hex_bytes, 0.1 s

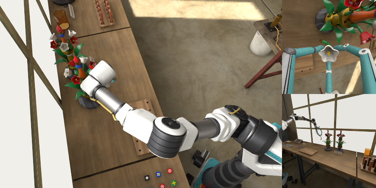R -184 977 605, -16 91 39, 25 -34 91, 25, tips 0 -20 199, 17 10 199, -15 8 199. Base. Camera 1289, 1 87 49, 100 -1 0

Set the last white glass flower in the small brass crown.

8E889A8127A38C06D3F11800800800800800800800800800800800800
